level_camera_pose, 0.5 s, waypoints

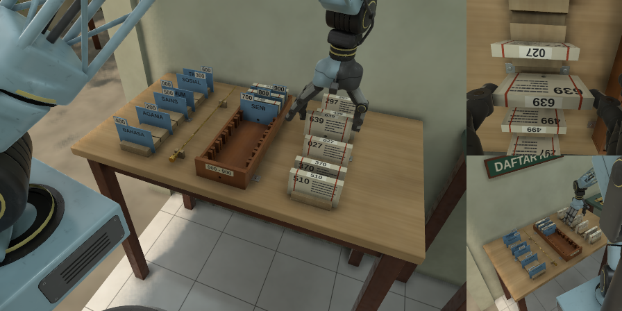R 252 492 736, 0 100 0, -92 0 40, 119, tips 0 -73 177, 30 103 172, 0 69 179, -30 104 172. Base. Camera 613, -1 64 77, 100 2 0
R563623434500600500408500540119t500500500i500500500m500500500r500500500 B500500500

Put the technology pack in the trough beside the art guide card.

R538616451500600500408500540103t500509501i500495503m500486501r500492504
